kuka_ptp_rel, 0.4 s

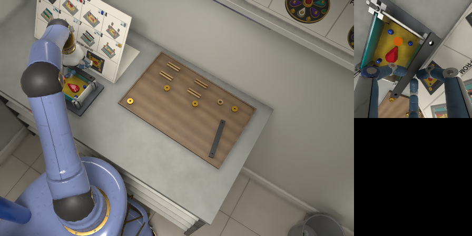R joints -46 42 -6 84 2 51 40, 469 362 938, 6 0 -100, 100 1 6, 19, tips 0 -23 132, 12 9 130, -12 9 131. Torso joints 563. Base. Camera 39 -266 2079, 38 15 -91, 53 -85 7

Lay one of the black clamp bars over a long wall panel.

PTP_REL {A1 0.10, A2 1.45, A3 0.12, A4 0.45, A5 0.07, A6 -1.89, A7 0.00}
GRIP(4.2)
